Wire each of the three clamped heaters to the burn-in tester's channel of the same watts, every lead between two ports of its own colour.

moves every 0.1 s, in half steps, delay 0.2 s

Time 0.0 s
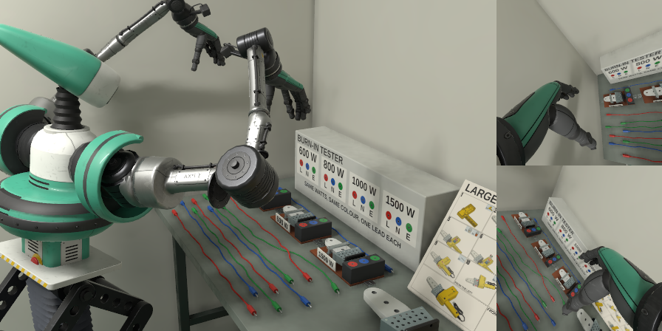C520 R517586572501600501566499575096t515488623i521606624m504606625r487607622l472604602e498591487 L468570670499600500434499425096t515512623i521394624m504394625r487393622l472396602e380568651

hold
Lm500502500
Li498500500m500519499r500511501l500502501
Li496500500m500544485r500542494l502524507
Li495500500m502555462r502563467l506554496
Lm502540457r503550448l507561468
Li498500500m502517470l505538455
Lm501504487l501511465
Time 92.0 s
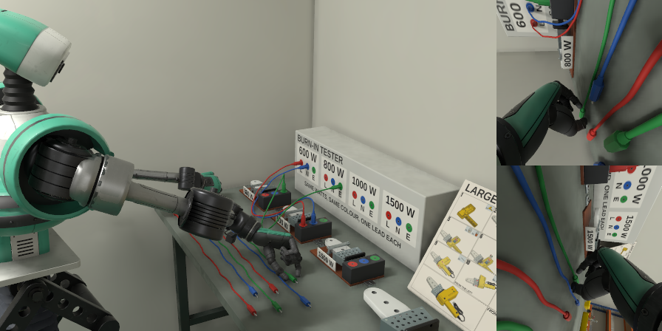C520 R523685560535566433591495542009t514530624i515565626m507543574r490540566l479539559e476618504 L460687688471565570409505458011t513472624i515435625m506456574r490459566l479461560e372633625

R498504499t501504500i500494500 L499506502t502494500i500505500
R498508499i501494500 L499508502t502493500
R500508497i501494500 L499510502t502493500i500505500
Rt502504500i501492499 L499508502498498499500t503493500i501506500
Rt502504500i501491499 Lt503493500i501507500
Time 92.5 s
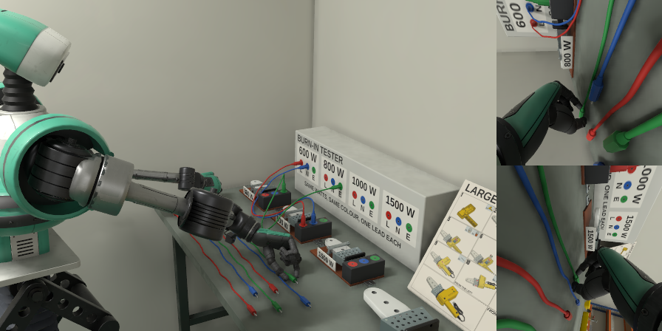C520 R523685560535566433591495542006t513532624i515563626m507543574r490540566l479539559e476618505 L460687688471565570409505458008t512470625i515437626m506456574r490459566l479461560e372633625

Rt502504500i502490499 Lt503493499i501508499
Rt502505500i502490499 Lt503492497i501509497m500500499
Rt502506498i502489496 Lt504484494i503516494m500500497r500500498l500500498
Rt503514495i503481493m500500497r500500497l500500498 L499510502499500502500t505477490i505524489r500500497
Rt504521491i505474488 Lt504477491i505525489m500500497l501500497
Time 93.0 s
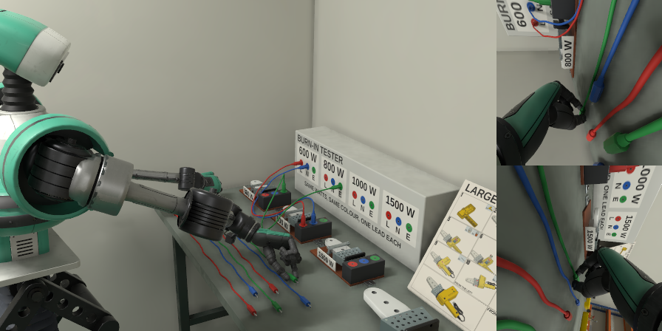C520 R523685560535565433591494542001t513535625i515560627m507543574r490540566l479539559e476618505 L460687688471566570410506457001t513464625i515440627m506456574r490459566l479461560e373633625

Ri505473488m500500497r500500497l501500497 Lm500500497r500500497
Rt503520492m500500497r500500497 Lm500500497r500500497l501499497
Ri505473488m500500497r500500497l501500498 Lm500500497
R497500498t502516495i504476491m500500497r500500497l500500498 L497500500t504482493i504521492m500500497r499500497l500500498
R497480500t502513496i504479493m500500497r500500497l500500498e508484496 L498480496t503485495i503518494m500500497l500500498
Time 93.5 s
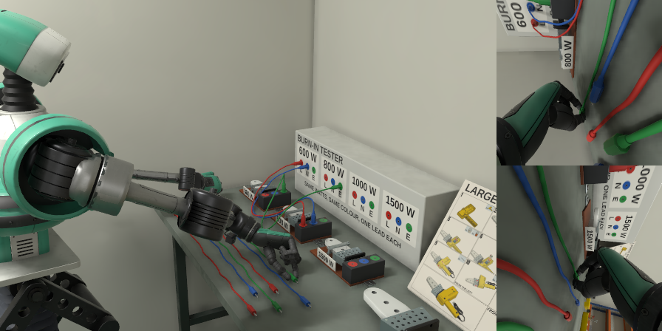C520 R523685560535565433591494542000t514538623i515559627m507544570r490540563l479539556e476618505 L460687688471565570410506457000t513462624i515440626m506456570r491460561l480461556e373633625

R494454508t502511496i502481493m500500497l500500498e512474497 L501452491t503487495i503516494m500500497r500499497l500500498
R493428517t503510497i499486495m500500497r500501497l500501498e514466501 L509424484t501492497i501511496m500500497l500499498
R488418523t504506499i499491497m500500497 L510418475t501495499i501508498
R487422528t504506499i501494498m500501499r499502500l500501500 L511422471i501506498m500500501r499499500l500499500e498482516
R490442525i500494498m500500501 L510442475t502492498i501507498r499499501l500500501
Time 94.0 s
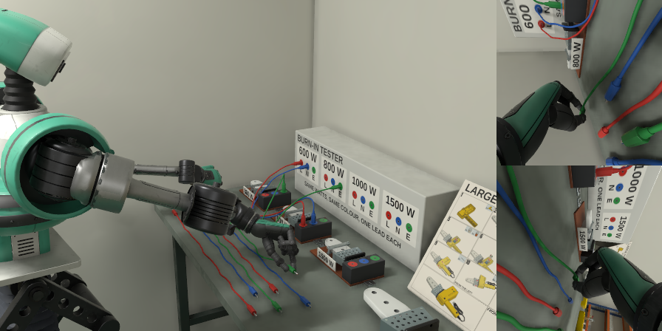C520 R522677561535566433591495542001t513534624i516556626m507544565r491540558l479540553e478614504 L461679687471566570410505457000t513464624i516441626m506456565r490459558l479460552e371631627

R494470515t501508498m500500503r499501502l500500502 L508470486i501506498r500500502
Lm500500502l500500502
Lt501493498
Lr500500501
R500488497506504499500 L504486491500504500500
